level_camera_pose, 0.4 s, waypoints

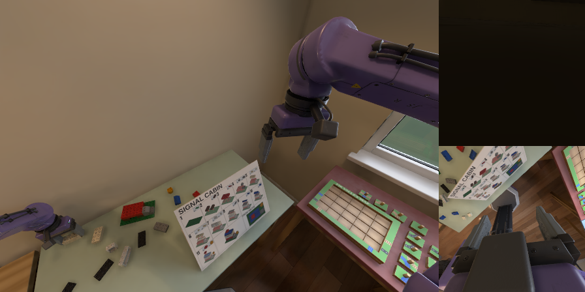R 158 251 261, 0 100 0, 99 0 11, 94. L -675 751 237, 0 100 0, 88 0 48, 62. Base. Camera 770, 0 65 76, 100 0 0
R539563315500600500599500511094 L331688309500600500588500548062 B500500500

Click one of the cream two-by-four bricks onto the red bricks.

L337681311500600500587500549053
